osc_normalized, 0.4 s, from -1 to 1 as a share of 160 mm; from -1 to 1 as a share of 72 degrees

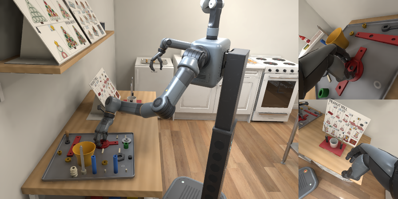R 512 -257 274, -32 13 -94, 83 51 -21, 40, tips 17 18 124, 26 75 125, 6 75 124, -15 75 121. L 463 498 32, 0 3 -100, 17 -99 -3, 43, tips 16 -17 123, 26 -75 125, 6 -78 125, -14 -43 57. Base. Camera -257 1271 739, 44 -81 -40, -87 -49 3

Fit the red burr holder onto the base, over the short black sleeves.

[0.000, 0.000, 0.000, 0.000, 0.000, 0.000, 0.17, 0.000, 0.000, 0.000, 0.000, 0.000, 0.000, 0.000, 0.000, 0.000, 0.000, 0.000, 0.000, 0.002, 0.000, 0.043, 0.000, 0.000, 0.000, 0.41, 0.000, 0.000, 0.000, 0.000, 0.000, 0.000, 0.000, 0.000, 0.000, 0.000, 0.000, 0.000, 0.000, 0.000, 0.000]
